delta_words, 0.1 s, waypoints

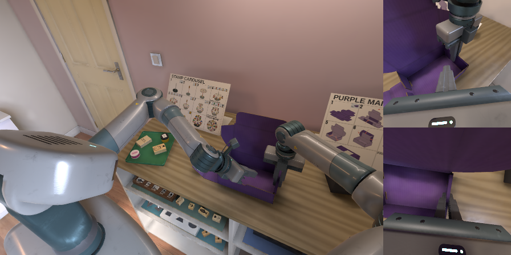R 273 712 502, 1 100 0, 87 0 -49, 8. L 169 643 500, 68 68 26, 45 -12 -89, 0. Base. Camera 755, -6 62 78, 99 10 0

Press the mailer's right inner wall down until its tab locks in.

R down 8 near 1 tipaway 0 close 4 L left 42 down 1 away 32 tipnear 6 ccw 7 tipleft 6 open 1 B500500500
